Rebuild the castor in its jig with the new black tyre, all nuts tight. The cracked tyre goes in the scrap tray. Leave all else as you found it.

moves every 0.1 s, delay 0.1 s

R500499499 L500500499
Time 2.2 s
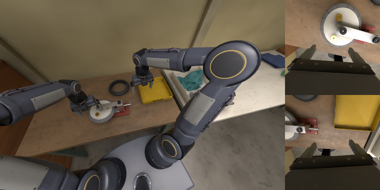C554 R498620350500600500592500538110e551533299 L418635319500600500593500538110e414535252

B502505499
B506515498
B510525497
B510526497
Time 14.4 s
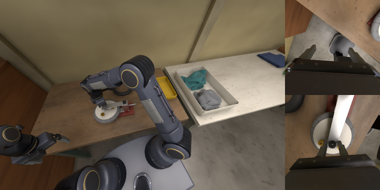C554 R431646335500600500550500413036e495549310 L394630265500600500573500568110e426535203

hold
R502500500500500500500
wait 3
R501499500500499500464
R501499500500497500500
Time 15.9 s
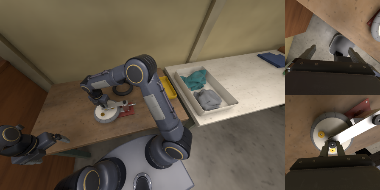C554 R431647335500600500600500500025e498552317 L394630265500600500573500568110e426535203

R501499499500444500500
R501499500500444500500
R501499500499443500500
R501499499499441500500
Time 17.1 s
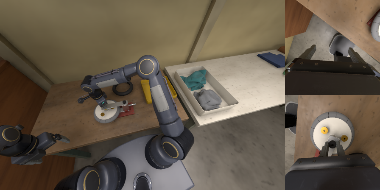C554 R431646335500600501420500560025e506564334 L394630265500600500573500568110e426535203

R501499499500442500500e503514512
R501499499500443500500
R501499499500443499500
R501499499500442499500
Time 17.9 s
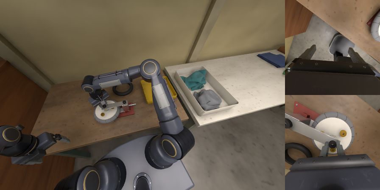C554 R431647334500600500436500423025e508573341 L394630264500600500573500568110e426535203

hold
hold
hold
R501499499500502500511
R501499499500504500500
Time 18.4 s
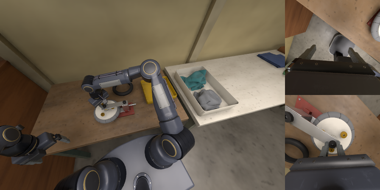C554 R431647334500600500440500420025e508574342 L394630264500600500573500568110e426535203

R501499499500508499500
R502499500500516500500
R501499500500533500500
R501499500500548500500e498492494
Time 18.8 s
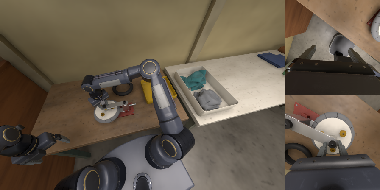C554 R431646334500600500427500432036e508573341 L394630265500600500573500568110e426535203

R501499499500556500500
R502500500500557500500
R501499500501558500500
R501499499500557500500e496490492
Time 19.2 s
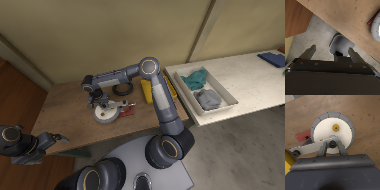C554 R431646335500600500400500506036e507568338 L394630265500600500573500568110e426535203

R501499499500557500500
R501500500500557500500
R501499499500558500500
R501499499500557500500
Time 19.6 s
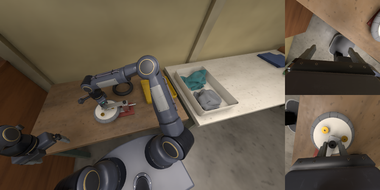C554 R431646335500600500446500584036e505562332 L394630265500600500573500568110e426535203

R501499499500558500500e496490490
R501499500500558500500
R502499500500557500500
R501499499500557500500
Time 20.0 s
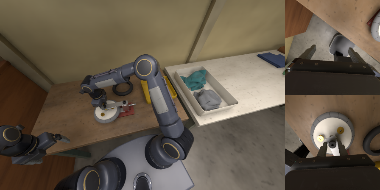C554 R431647335500600500526500596036e503558327 L394630265500600500573500568110e426535203

R501499499500558500500
R501499500500557500500
R501499500500556500500e495493488
R501499500500557500500
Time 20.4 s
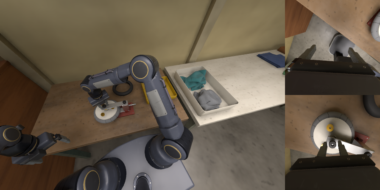C554 R431647335500600500589500545036e500554322 L394630265500600500573500568110e426535203

R502499499500557500500
R501499499501558500500
R501499499501558500500
R501499500500556500500e494495487
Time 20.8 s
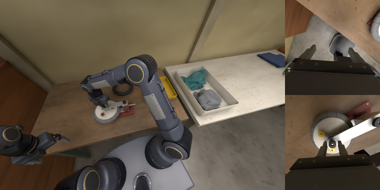C554 R431646335500600500593500463036e497550315 L394630265500600500573500568110e426535203

R502500500500556501500
R502500500500553500500
R501499499500535500500
hold
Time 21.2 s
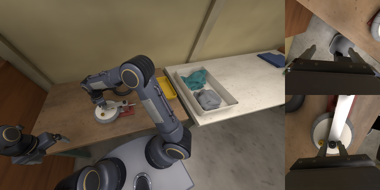C554 R431646335500600500550500413036e495549310 L394630265500600500573500568110e426535203

hold
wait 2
R501499499500499500464
R501499499500497500500
R501499499500492500500
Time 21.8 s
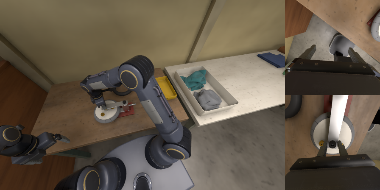C554 R431646335500600500546500411036e494549309 L394630265500600500573500568110e426535203

R502500500500484500500
R502499500500468500500
R502499500500452500500
R502499500500444500500
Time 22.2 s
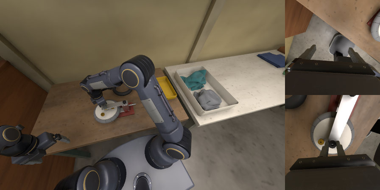C554 R431646335500600500574500432025e496550313 L394630265500600500573500568110e426535203

R501499500500442500500e510507519
R501499500500443500500
R501499500500443500500
R501499500500443500500
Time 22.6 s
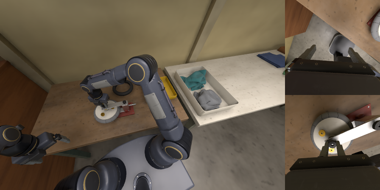C554 R431646335500600500600500510025e500553320 L394630265500600500573500568110e426535203

R501499500500442500500
R501499499500443500500
R501499499500444500500
R501499499499443500500e506512516
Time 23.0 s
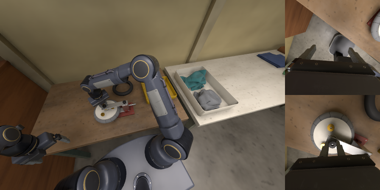C554 R431646335500600500559500581025e502556325 L394630265500600500573500568110e426535203

R501499499500443500500
R501499499500442500500
R501499499500442500500
R501499499500443500500
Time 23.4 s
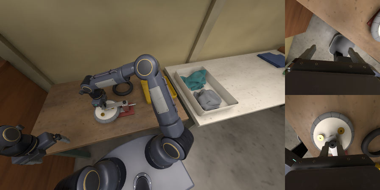C554 R431646335500600500479500598025e505561331 L394630265500600500573500568110e426535203

R501499499500443500500e504514513
R501499499500443500500
R501499499500443500500
R501499499500443500500
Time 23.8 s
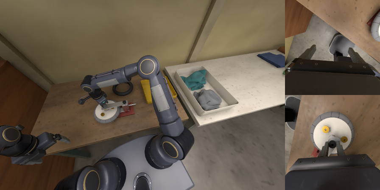C554 R431646335500600500413500550025e507566336 L394630264500600500573500568110e426535203

R501499499500444500500
R501499499500443500500e502514510
R501499499500443499500
R501499499500443499500
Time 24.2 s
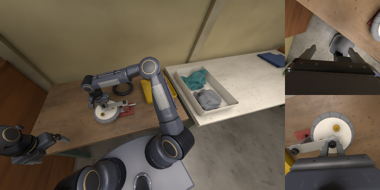C554 R431646335500600500405500469025e508571339 L394630265500600500573500568110e426535203

R502499499500447500500
R502499499500467500500
R502500499500486500500e500506503
hold
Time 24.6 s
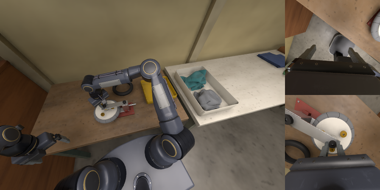C554 R431646334500600500440500420025e508574341 L394630264500600500573500568110e426535203

hold
hold
R502500499500502500511
R502500499500503500500
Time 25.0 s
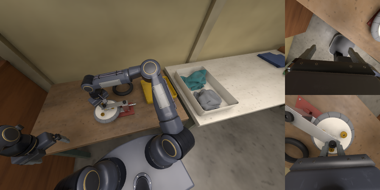C554 R431646335500600500440500420025e508574342 L394630265500600500573500568110e426535203

R502500499500509500500
R502500499500517500500
R501499500500533500500
R500499500500548500500
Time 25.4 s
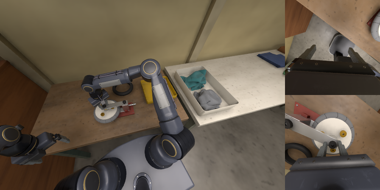C554 R431646334500600500427500432036e508573341 L394630265500600500573500568110e426535203

R501499500500555500500e497490493
R501499499500557500500
R501499499500558500500
R501499499500557500500
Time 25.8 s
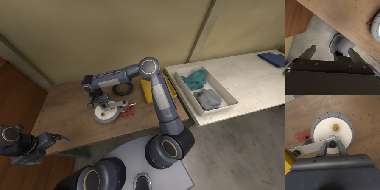C554 R431646334500600500401500516036e507567337 L394630265500600500573500568110e426535203

R501499500500557500500e497490492
R501499500500557500500
R501499500500557500500
R501499499500557500500
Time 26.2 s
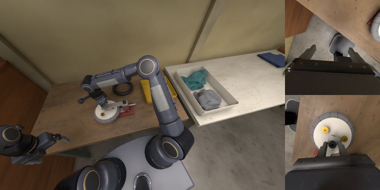C554 R431646335500600500438500578036e506564334 L394630265500600500573500568110e426535203

R501499499500557500500
R502499499500557500500e496491490
R502499500500558500500
R501500499500557500500
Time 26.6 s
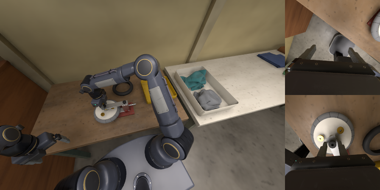C554 R431646335500600500526500597036e503558328 L394630265500600500573500568110e426535203

R501499500500558500500
R501499500500556500500
R501499500500556500500
R501499499500558500500e494493487
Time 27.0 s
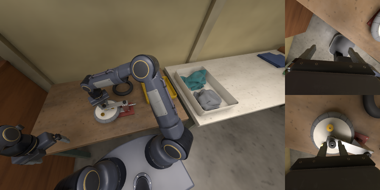C554 R431646335500600500584500554036e501555323 L394630265500600500573500568110e426535203

R501499499500557500500
R501499499500558500500
R501499499501556500500
R502499500501553500500
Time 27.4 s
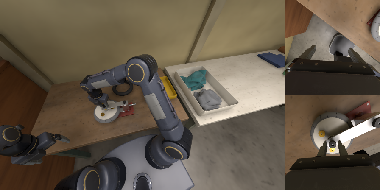C554 R431646334500600500593500464036e497551315 L394630265500600500573500568110e426535203

R502499500500534500500
hold
R501500499500502500500
hold
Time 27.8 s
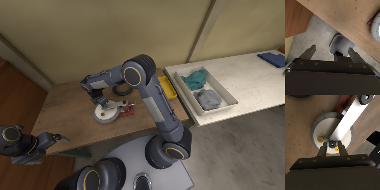C554 R431646335500600500578500437036e496550313 L394630265500600500573500568110e426535203

hold
hold
R501499500500499501464
R501499500500497501500
R501499500500492500500
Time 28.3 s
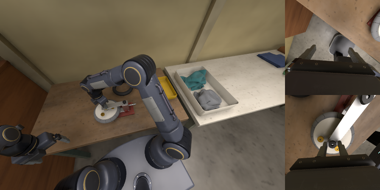C554 R431646335500600500579500439036e496550313 L394630265500600500573500568110e426535203

R501499499500484500500e503503508
R501499499500467500500
R501499499500451500500
R501499499500445500500
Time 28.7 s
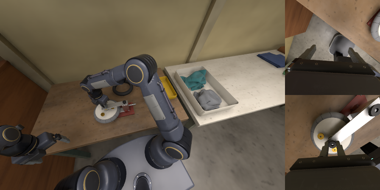C554 R431646335500600500598500480025e498551317 L394630265500600500573500568110e426535203

R501499499500444500500
R501499499500442500500
R501499499500443500500
R501499499500443500500e507511517
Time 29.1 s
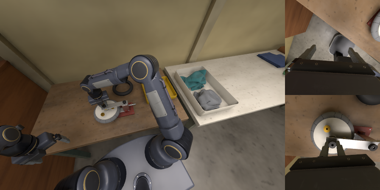C554 R431646335500600500581500558025e501554322 L394630265500600500573500568110e426535203

R501499499500442500500
R501499499500443500500
R501499499500443500500
R501499499500442500500
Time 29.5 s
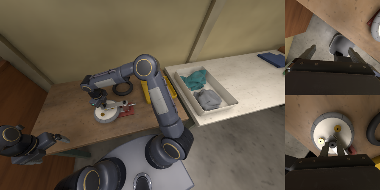C554 R431646334500600500511500599025e504559329 L394630265500600500573500568110e426535203

R501499499500443500500
R501499499500443500500
R501499499500442500500e505514513
R501499499500443500500
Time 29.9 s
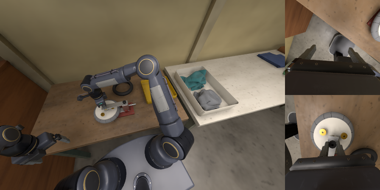C554 R431646334500600500441500581025e505562332 L394630265500600500573500568110e426535203

R501499499500444500500
R501499499500442500500
R501499499500443500500
R501499499500443500500e503513510
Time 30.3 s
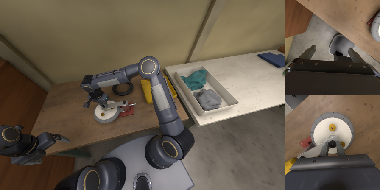C554 R431646334500600500400500500025e507568337 L394630265500600500573500568110e426535203

R502499500500443500500
R502499500500443500500
R501499500500446500500e502513508
R501497499500465500500
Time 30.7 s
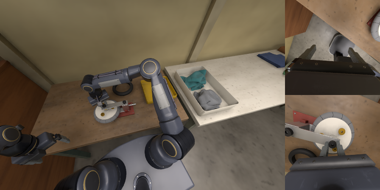C554 R431646335500600500425500434025e508572340 L394630265500600500573500568110e426535203

R501495500
R501495499500498500500
hold
hold
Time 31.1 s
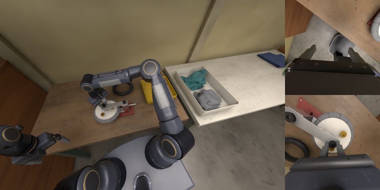C554 R431644334500600500440500420025e508574341 L394630265500600500573500568110e426535203

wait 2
R501495500
R502489501500501500500
R507481503500508500500
R514477507500518500500
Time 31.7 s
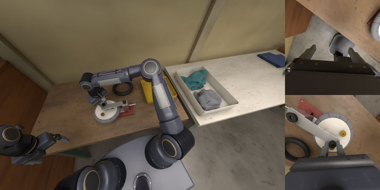C554 R431641335500600500439500421025e508573341 L394630265500600500573500568110e426535203

R524481514500533500500
R533490521500546500500
R538500524500553500500e534485499
R539505524500556500500e533487499
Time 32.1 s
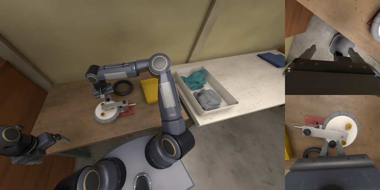C554 R444636343500600500404500473025e521564340 L394630265500600500573500568110e426535203

R539509524500555500500e530488497
R539511524500556500500e528488494
R539513524500556500500e525489493
R538513524500555499500e522490494
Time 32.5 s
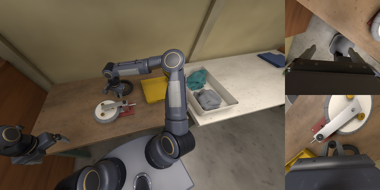C554 R460640353500600500414500551025e533559337 L394630265500600500573500568110e426535203

R539515525500555499500e519492494
R538518524500555500500e517494495
R539523524500556500500e515497496
R538527524500555500500e511500499
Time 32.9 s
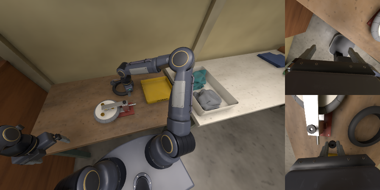C554 R476649364500600500479500598025e541556335 L394630265500600500573500568110e426535203

R536535522500552500500e506505504
R533541520501548500500e503510509
R523543514501533500500
R512539507500518500500
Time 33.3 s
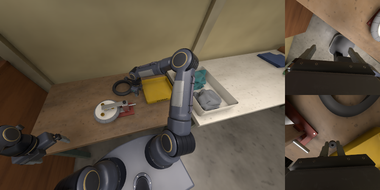C554 R489666372500600500543500590025e542560338 L394630265500600500573500568110e425535203

R505529502500508500500
R502517500
R500507499
R500502499
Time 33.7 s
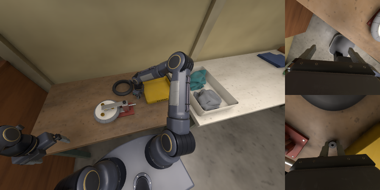C554 R490674373500600500549500587025e541564341 L394630265500600500573500568110e425535203

hold
hold
hold
R500500499500500500511
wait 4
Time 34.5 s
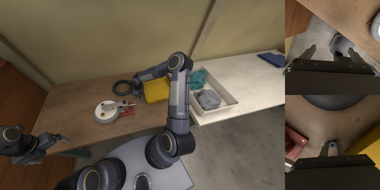C554 R490674373500600500549500587033e540564342 L394630265500600500573500568110e425535203

hold
R501493499
R501483500
R498471496500507500500
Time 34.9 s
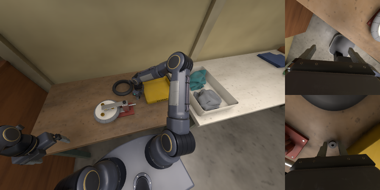C554 R490674373500600500549500587036e541564341 L394630265500600500573500568110e426535203

R493461490500519500500
R486457482500534500500
R482460477500547500500
R480466474500555500500
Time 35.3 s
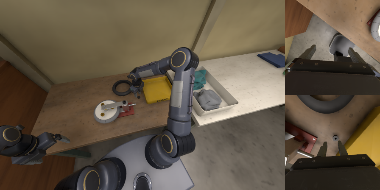C554 R486657368500600500577500564036e539551331 L394630265500600500573500568110e425535203

R479470472500558500500e485479476
R479473473499557500500e486483478
R479475472499558500500e485484478
R478477472500558500500e485485477
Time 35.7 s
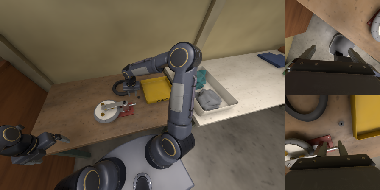C554 R477644357500600500599500486036e532543321 L394630265500600500573500568110e426535203

R478478472500558500500
R481483475500554500500
R483491478500547500500
R488501484500534500500
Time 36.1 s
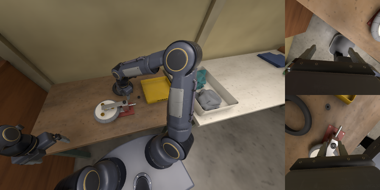C554 R468636346500600500558500419036e526538312 L394630265500600500573500568110e426535203

R495509492500517500500
R500510497
R501505499500501501500
hold
